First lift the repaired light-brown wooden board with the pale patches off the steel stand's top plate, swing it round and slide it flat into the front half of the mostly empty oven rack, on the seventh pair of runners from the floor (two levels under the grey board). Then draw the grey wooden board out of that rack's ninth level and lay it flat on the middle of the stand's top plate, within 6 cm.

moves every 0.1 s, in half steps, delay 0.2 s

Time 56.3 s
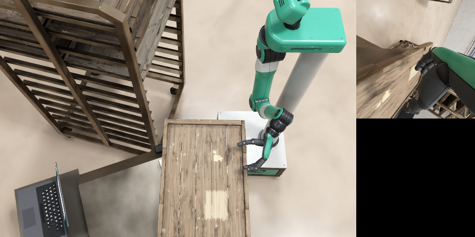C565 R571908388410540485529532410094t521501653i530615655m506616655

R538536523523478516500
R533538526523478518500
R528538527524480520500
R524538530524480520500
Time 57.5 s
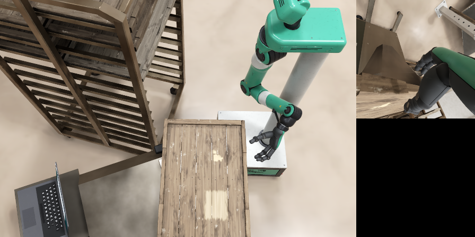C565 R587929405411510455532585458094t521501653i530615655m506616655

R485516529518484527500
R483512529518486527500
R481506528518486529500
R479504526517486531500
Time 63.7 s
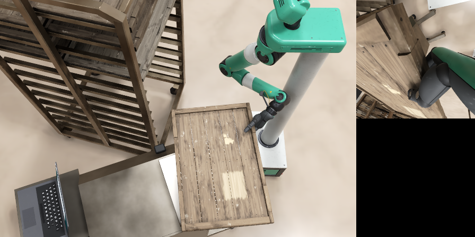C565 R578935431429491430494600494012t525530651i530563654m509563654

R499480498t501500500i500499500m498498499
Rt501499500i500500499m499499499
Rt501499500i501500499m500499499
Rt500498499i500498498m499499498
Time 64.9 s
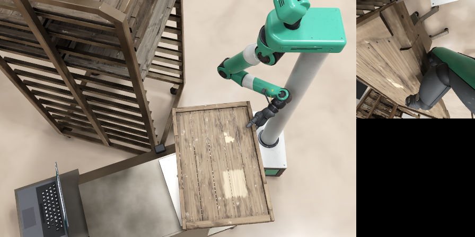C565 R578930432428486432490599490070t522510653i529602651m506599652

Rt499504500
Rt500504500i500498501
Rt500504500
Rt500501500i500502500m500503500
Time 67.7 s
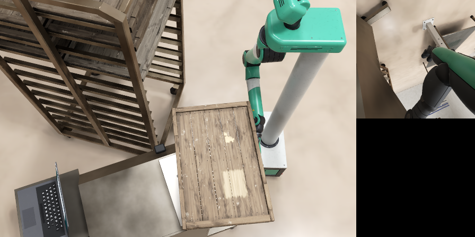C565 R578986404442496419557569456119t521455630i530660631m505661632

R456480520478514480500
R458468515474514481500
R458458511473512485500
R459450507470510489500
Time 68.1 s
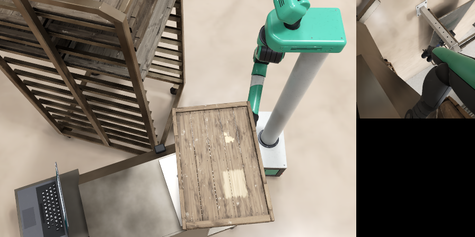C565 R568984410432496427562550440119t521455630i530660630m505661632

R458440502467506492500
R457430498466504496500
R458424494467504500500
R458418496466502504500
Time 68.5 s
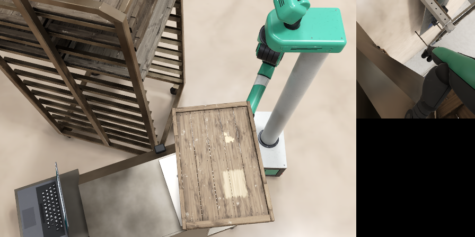C565 R558971411427486433562529427119t521455630i530660630m505661632

R459412501465500508500
R458410504467500511500
R461428499475500509500
R468456488488500505500
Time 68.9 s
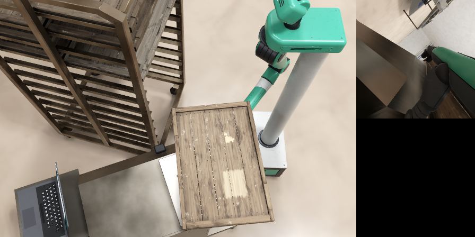C565 R551955411427471439561513422119t521455630i530660630m505661632

R472472481
R474476479
R479482485
R491492494
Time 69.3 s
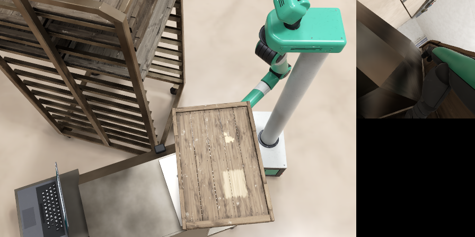C565 R543943409428461442561506421119t521455630i530660630m505661632

hold
hold
R500498500
R500480500498500501500
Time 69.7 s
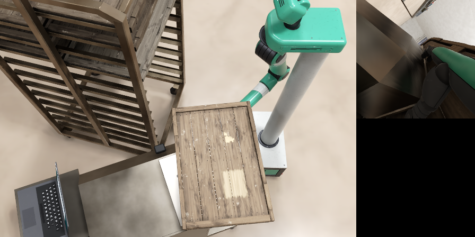C565 R541941407428461442560506421119t521455630i530660630m505661632

R500462500
R500460500
R500462502498502501500m496499500
R504470511496508501500
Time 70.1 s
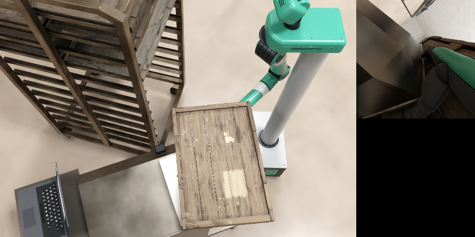C565 R541936407429460442560507421119t522455630i530660630m511662631

R509482525495514497500m491497502
R512490529495516497500t495500500m490495503
R512490527495516497500t494500499m488493504
R511488525495514497500m487493504
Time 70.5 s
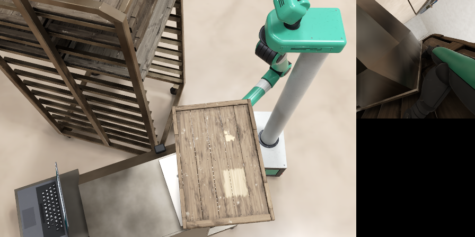C565 R543933412425459449553508416119t525455630i530660630m513664629

R511490525495514497500t493501499m487492504
R511490525495514497500m489492504
R511492525495514497500t495501500m489492504
R511490525493514496500m488492504
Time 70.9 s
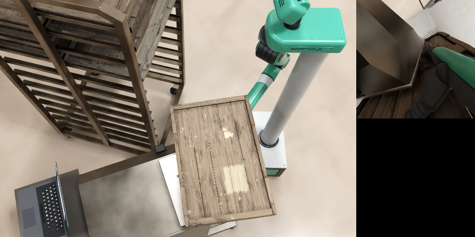C565 R545933418420459457544508410119t521456630i530660630m510662630

R511492523495512497500t496499499m487492504
R508492520495512497500
R506492518495510497500t497499499m489494503
R507492516495510497500m490495502
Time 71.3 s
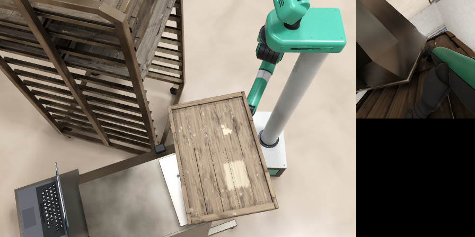C565 R547933423416459465535508407119t521456630i530660630m505659632

R505496515495510497500
R500512510m491496501
R499528504495504497500m492496501
R498538500
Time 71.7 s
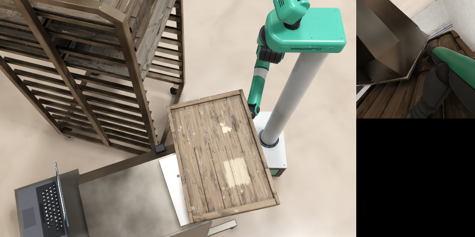C565 R548935426414459469530508405119t520455629i530660630m504659632

R497538497493500496500t499500500m493497502
R496528483493490496500t502500500m495498501
R496514466497484497500t503500500m504502499
R496506466500484498500m507504498
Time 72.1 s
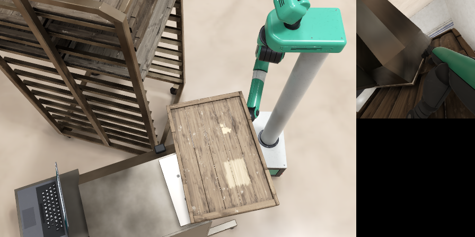C565 R548942424415458469532505405119t519455629i530660630m497656633

R495504476500486498500m508504498
R496504481500488498500t501500500
R494502480502488500500
R491500475502484500500
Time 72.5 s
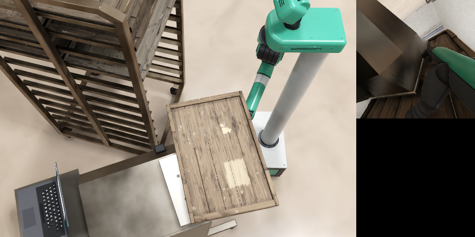C565 R547942418418459461542504409119t521456630i530660630m505660631

R488502473500482500500
R482502471500480500500
R479502475502478500500
R476504478502484499500
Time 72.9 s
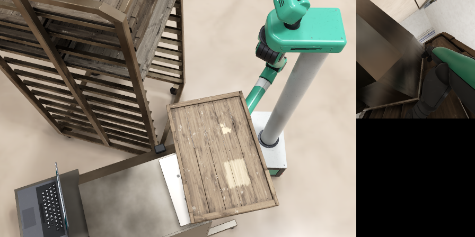C565 R545942412424458451553504415119t521455630i530660630m505660631

R478502480502490499500
R486500489
R495500497
hold
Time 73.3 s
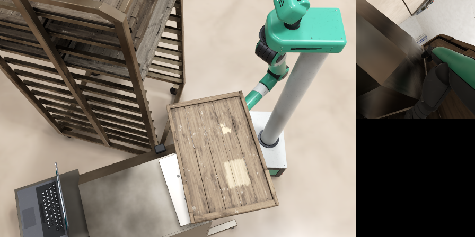C565 R541943407428459444560505420119t521455630i530660630m505660631

hold
R500470500
R500442500
R500440500
R502454500
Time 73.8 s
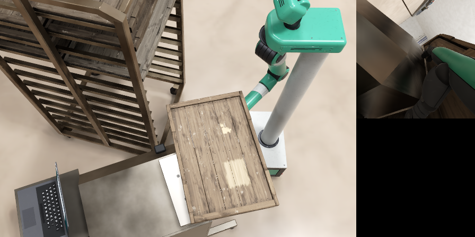C565 R541938407428460444560505420119t521455630i530660630m506660631

R503462505497506503500m496500501
R506476510500512502500t493500500m495500501
R511488513498518500500t492500499m494499502
R513490515498522500500t490499498m494497502
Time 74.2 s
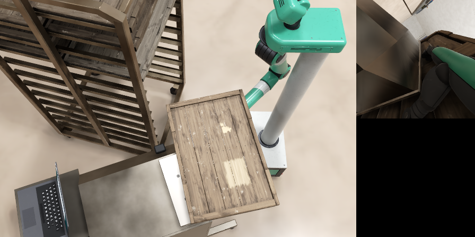C565 R542931408427459446557506418119t528456631i530660630m512662630

R511492515500522500500t488499498m493496503
R507494512502518499500t488499497m492495503
R508492510500514498500t488499498m491495504
R508490508500514500500m491495503
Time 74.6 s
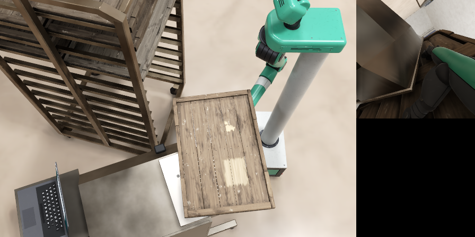C565 R544931412420458457545505411119t525455630i530660630m512663630

R506490508500514500500t490500499m490494504
R504492509500514498500m490494503
R504492509500514498500m490493503
R504494509500514500500t489501498m490493503
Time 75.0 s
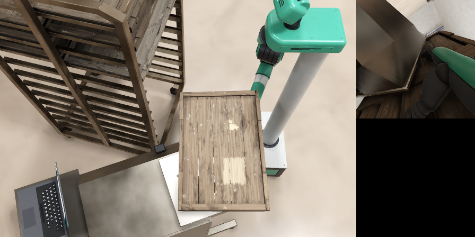C565 R546931414416459464537505407119t523455630i530660630m508662631

R504492509500516500500t489501499
R506496510500516498500m492493503
R503514507503512497500m493492503
R500534502t491501499m494492504
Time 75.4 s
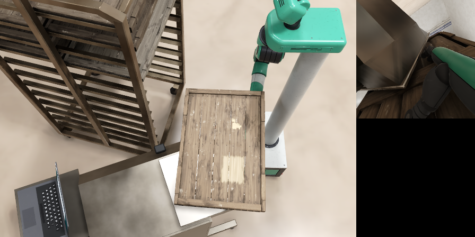C565 R548930416414458472528505404119t520455629i530660630m505662631

R496548501
R496550499t492501500m495492504
R500540492499494498500t498501500m497496502
R504520484499484498500t507500501m505504498
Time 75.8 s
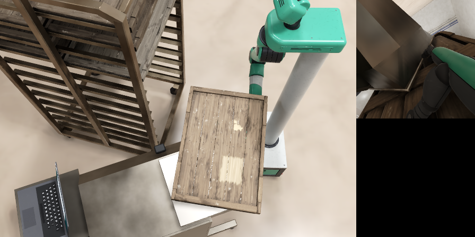C565 R548937417413458475525506403119t515456629i530660630m501657633

R504506484500480498500t509499501m507506497
R504502484500480498500
R501502486500480500500
R500502490502480500500
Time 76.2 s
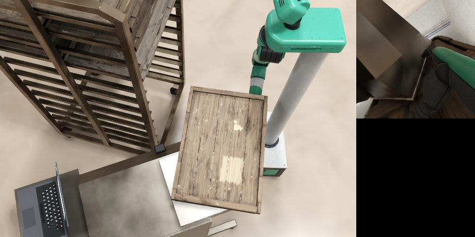C565 R549942413415459468534504406119t518456630i530660630m503657633

R499504494502484500500m500501500
R497504495502486500500
R497502495502488500500
R497500497500490500500
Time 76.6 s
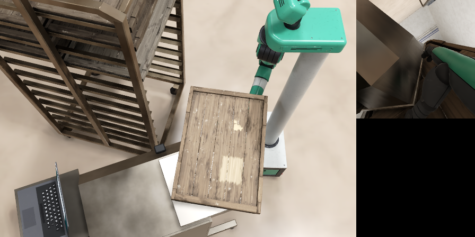C565 R549942410421459455547504412119t521455630i530660630m506660632

R494500499500486500500
R492500498500482500500
R490502500500486500500
R490502500502492500500
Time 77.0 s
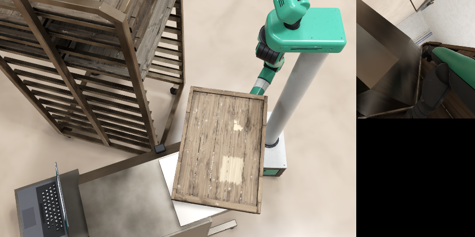C565 R548942410425459448556505417119t521455630i530660630m506660632

R494500499
hold
hold
R512484503500492500500
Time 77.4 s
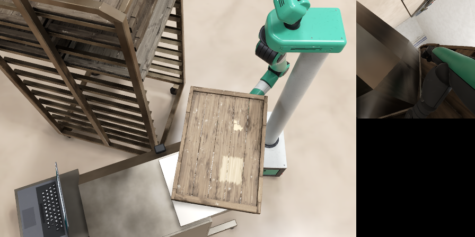C565 R547943409428459443560505420119t521455630i530660630m506660632

R523468506500486500500
R518460504502490500500
R506458501
R500462500
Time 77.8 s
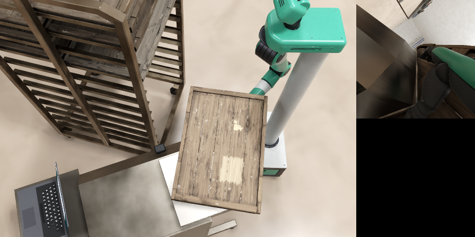C565 R550938410432459439565506424119t521455630i530660630m506660632

R498462500
R499468498496506499500m496499501
R499480496498512500500t492501500
R500488498500518500500t490500499m494498501
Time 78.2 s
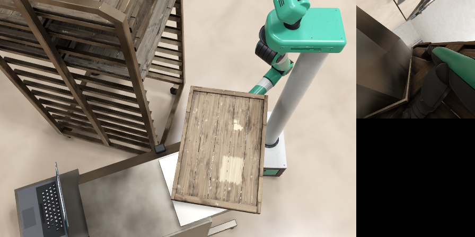C565 R550932410432460438565507424119t528455630i530660630m511661631

R499488498500522502500t489500498
R501490496500520500500t488499498m493496502
R503492497502516500500t486500498m492496502
R503490497502514500500t487501498
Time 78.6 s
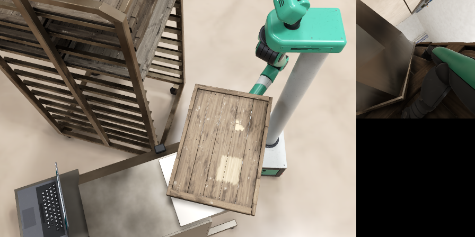C565 R550931410425458449554505416119t527455630i530660630m511662630

R503490495502514500500t487501499m491496503
R503490495502514500500t488501499m491496503
R501490494502514499500m491496503
R499490496502514499500m491495502
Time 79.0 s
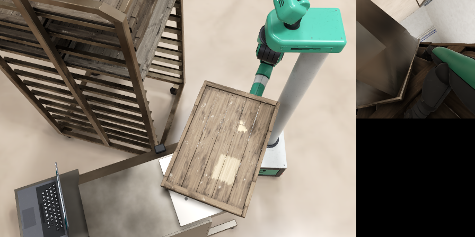C565 R551931409420458456547504412119t522455629i530660630m508662630

R499492496504514501500t491502499m493495502
R499494494504518501500
R499494494504522499500
R499494494504520499500m496495503
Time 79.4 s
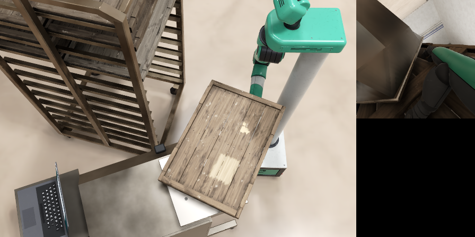C565 R551930409416458465536504407119t521455629i530660630m504661631

R501498494504516499500t492501499m497494503
R499514496504510499500
R498532500m497494503
R498544501t494502500m497494503
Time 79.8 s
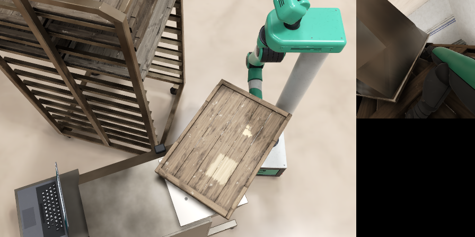C565 R552931407412458476525504403119t520455629i530660630m504661631

R496544501
R493538504503492497500t499501500m500500501
R492522506501484496500t506499500m504504498
R490510508500482498500t508498500
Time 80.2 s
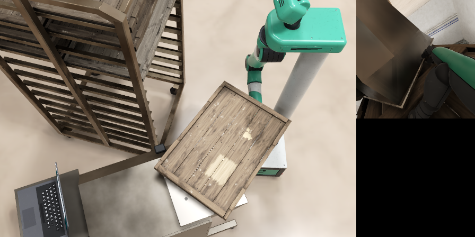C565 R551940407412458476524505403119t513457630i530660630m501656634

R488504505500480500500m503503498
R488502505502484500500
R491502502502488500500
R492500500500490500500
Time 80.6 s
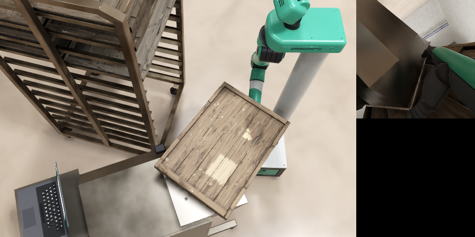C565 R549942408416459464538504407119t521456630i530660630m505660632

R491502502500490500500
R491500502500490500500
R490500500500490500500
R490498498500490500500
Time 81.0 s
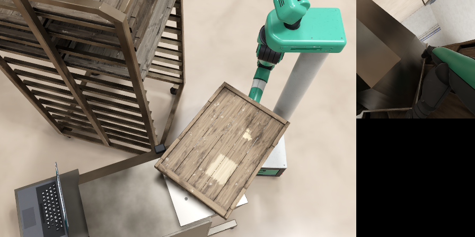C565 R547942408419459458545505411119t521456630i530660630m506660631

R488500497500490500500
R485500492500486500500
R480500489500482500500
R477500486500480500500
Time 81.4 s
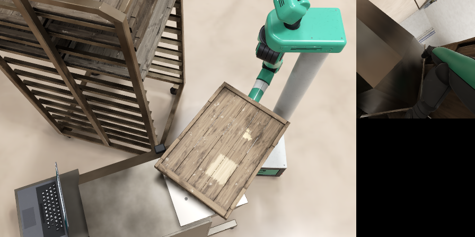C565 R545942408423459451552504414119t521456630i530660630m506660631

R478502487502482500500
R486500490502488500500
hold
hold
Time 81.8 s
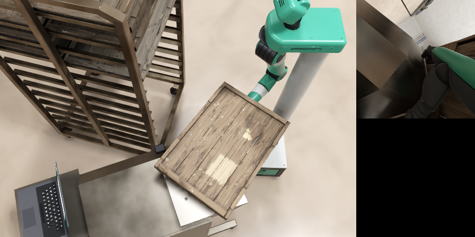C565 R541943405430459441563505422119t521456630i530660630m506660631

R500500500
hold
R500496500
R500490500
R500476500
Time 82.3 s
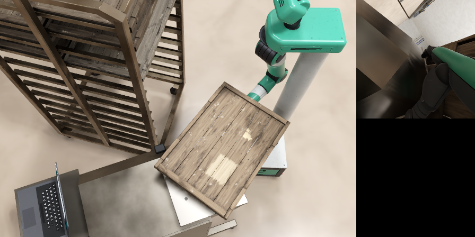C565 R541942404431459440563505423119t521456630i530660630m506660631

R500464500
R500458500500500498500
R500454500501500496500
R500442500503500495500
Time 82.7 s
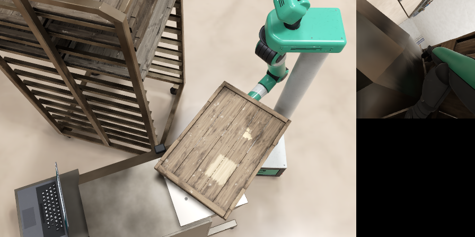C565 R541936404430460440563505423119t525455630i530660630m507660631

R499424496506500491500t492501500m496500500
R497414493509500490500
R499416496507500487500t489502500
R502424499507500487500t488501500m494499501
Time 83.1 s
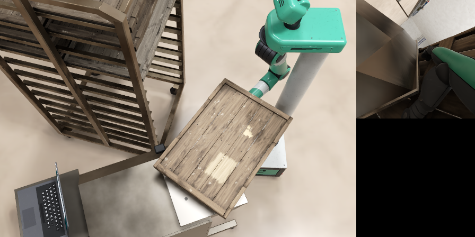C565 R541924405428466440563504423119t528455630i530660630m512661631

R500434500507500487500t488501499m493499501
R500456500506500491500t488501499m492499501
R500480500t489501499m491498502
Rt490501499m491498502
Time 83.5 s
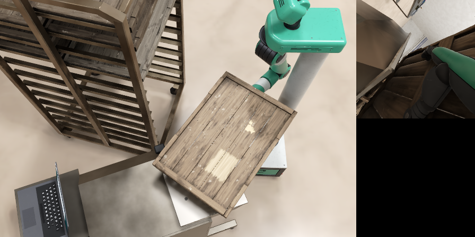C565 R541913404426474438563502423119t523455630i530660630m511661630

Rt491501499m490497502
Rm490497502
Rm489497502
hold
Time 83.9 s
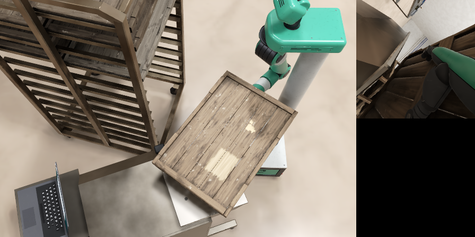C565 R541912404426473439563502423119t520455630i530660630m508662631

Rt493501500m491496502
Rm492496501
Rt494501500
Rm493496501
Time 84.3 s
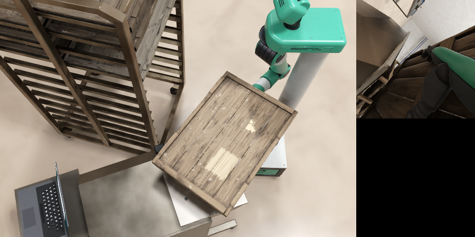C565 R541912404426473439563502423119t520455629i530660630m505661631

Rt494502500
R499498498503504497500
R497498493505508497500t494502501m494497502
R498500491505510497500
R496502489503512497500m495497502
